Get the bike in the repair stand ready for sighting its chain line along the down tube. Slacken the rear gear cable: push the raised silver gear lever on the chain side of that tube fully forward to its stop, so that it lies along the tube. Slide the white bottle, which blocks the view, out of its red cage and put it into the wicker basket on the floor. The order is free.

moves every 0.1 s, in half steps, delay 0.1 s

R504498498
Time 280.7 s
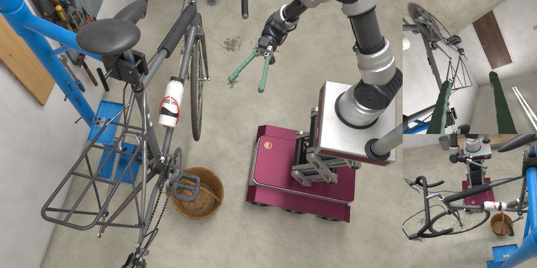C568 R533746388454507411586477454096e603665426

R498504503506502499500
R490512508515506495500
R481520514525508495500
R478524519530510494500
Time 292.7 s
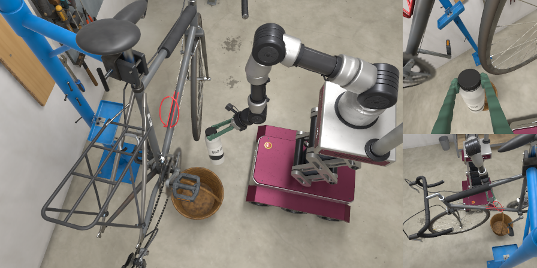C568 R505856384431572494523530593051e554723407

R473562435523474508500
R472560436523474508500
R477552447519478508500
R482540457516484505500
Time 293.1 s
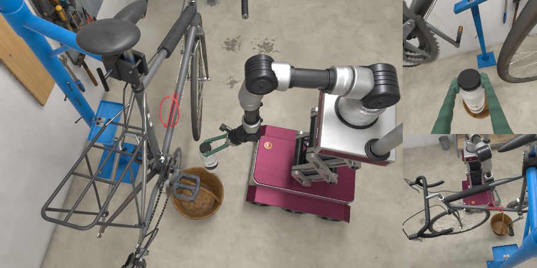C568 R499870370428569492503515599051e550737390

R491518477508492503500
hold
hold
hold
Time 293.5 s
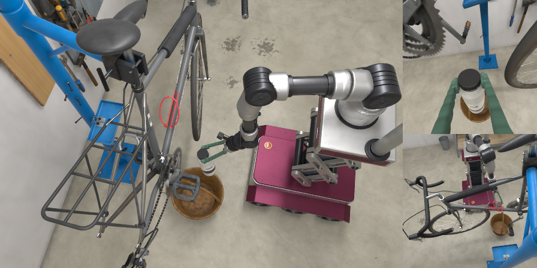C568 R498873368427568492500511599051e550740386

hold
hold
hold
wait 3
R503504499
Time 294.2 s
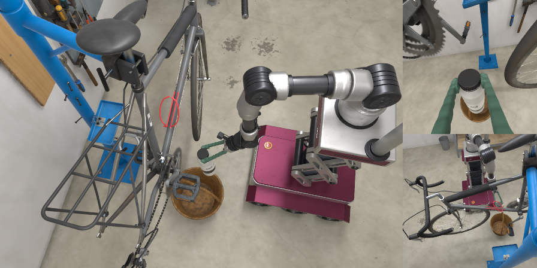C568 R498873368427568492500511599051e550740386

R503514499e500528500
R503524499502500501500e499540502
R504532501e499548504
R502530501e499546504
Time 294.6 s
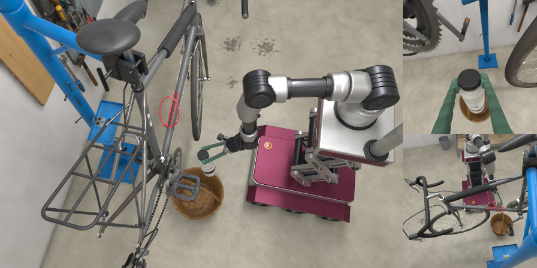C568 R497877368427568493500510599051e550745386

R506546499e499560504
R501542498e499558504
R503540499e501552506
R503538499e500552507
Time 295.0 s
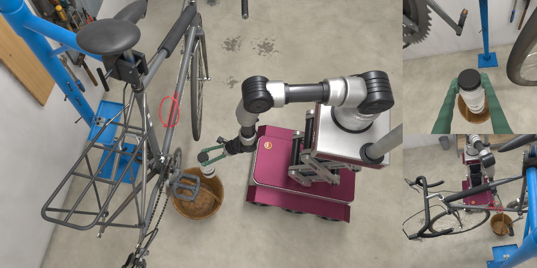C568 R498888368427568493500510599051e550755385

R503540499e500556507
R503542499e499556504
R503538499e499554504
R503536499e499552504
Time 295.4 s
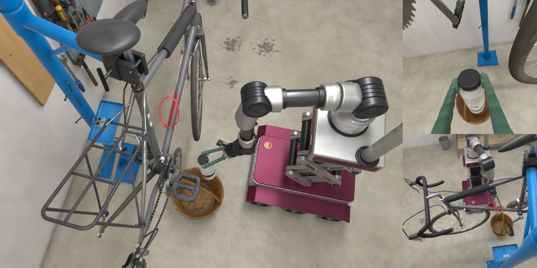C568 R498897368427568493500510599051e550765385

R503536499e499552504
R503538499e499552504
R503538499e499552504
R503536499e499552504
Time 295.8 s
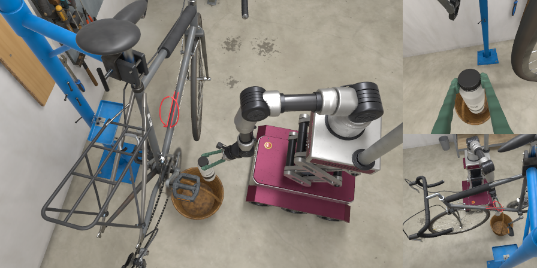C568 R498906368427568493500510599051e550774385

R502538501e499552504
R502540501e500554507
R503540499e500556507
R503542499e499556504
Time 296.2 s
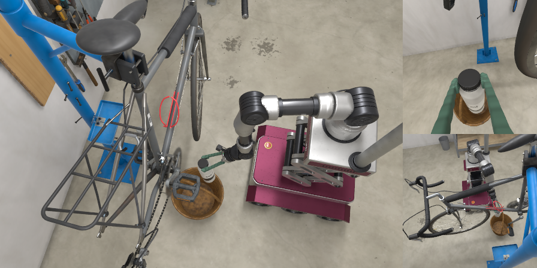C568 R498915368427568493500510599051e550783386

R501540498e499554504
R501540498e499554504
R503540499e499556504
R503540499e499556504
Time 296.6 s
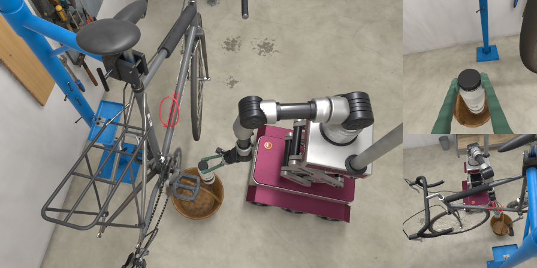C568 R498925368427568493500510599051e550792386

R503540499e499556504
R503540499e499554504
R503538499e499552504
R502538501e499554504
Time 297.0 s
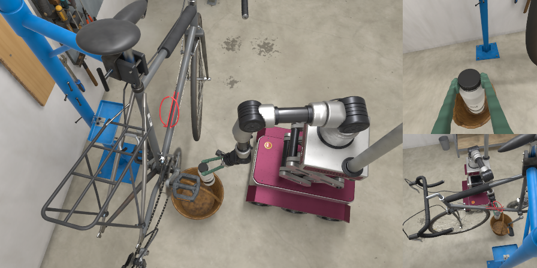C568 R498934368427568493500510599051e550801386

R502538501e499554504
R501538498e499552504
R501538498e499552504
R503538499e499552504
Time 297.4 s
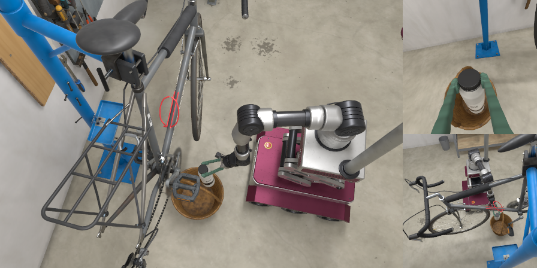C568 R498943368427568493500510599051e550810386

R503534499e501548503
R503526499e501540503
R503518499e500532507
R503512499e499524504
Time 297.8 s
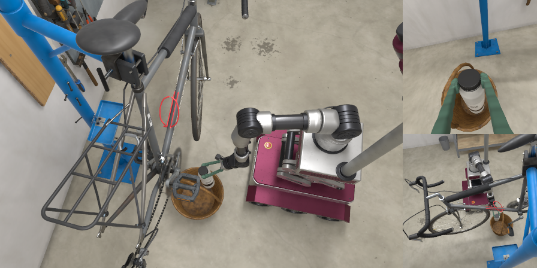C568 R498949368427568493500510599051e550817386

Re499518502
hold
hold
hold
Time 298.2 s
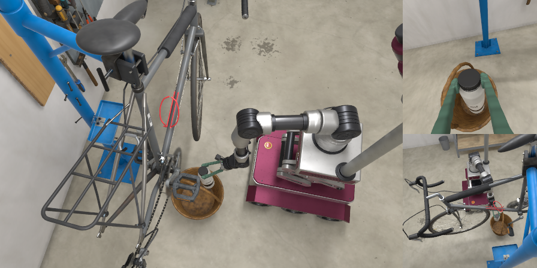C568 R498950368427568493500510599051e550817386

hold
R494516487504490498500
R488536475509482497500
R486560474509484497500
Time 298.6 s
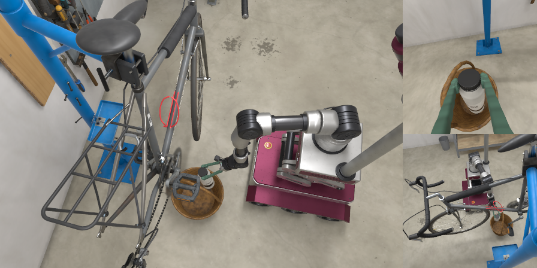C568 R496954365429570490493507600051e550820383

R489580476506488499500
R495590482503494499500
R499594487
R499592490
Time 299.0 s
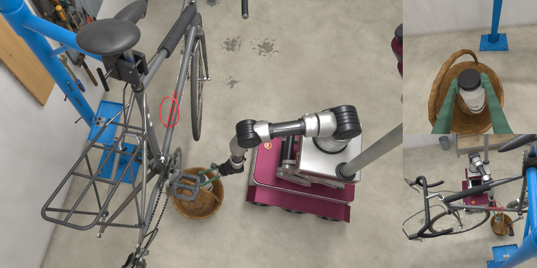C568 R494973361430571488488504599051e551839380

R501592491
R501590491
R501588491
R500576493
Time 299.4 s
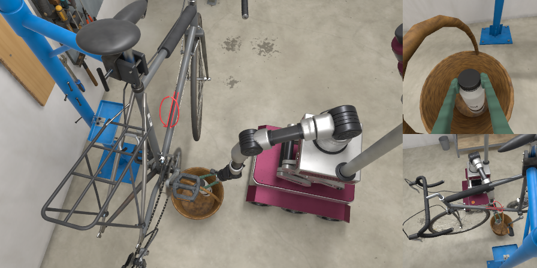C568 R494993359430571488488504599051e557860378

R500562493
R502552494
R502542497
R503522499
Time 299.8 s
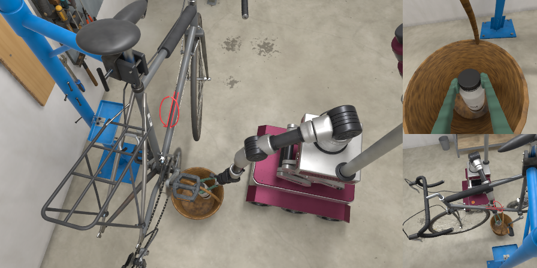C568 R493999358430571488488504599051e565875377

R503504499
hold
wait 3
R500496500
hold
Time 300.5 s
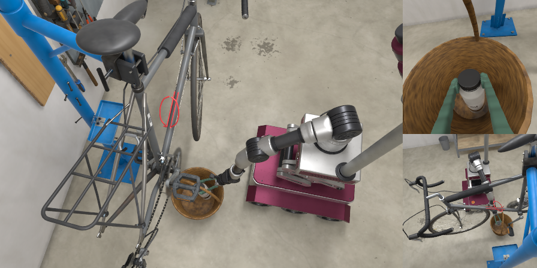C568 R493999358430571489488504599051e566876377

hold
hold
R503496499500500500518
hold
hold
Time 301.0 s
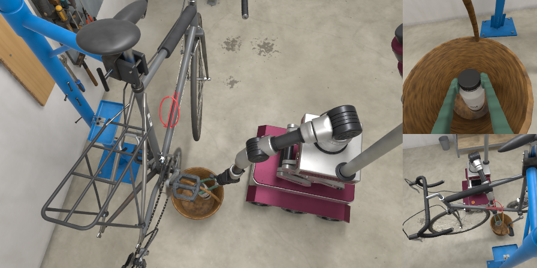C568 R493999358430571489488504599056e566876376

hold
R511486502500500500526
R526466505
R539446509
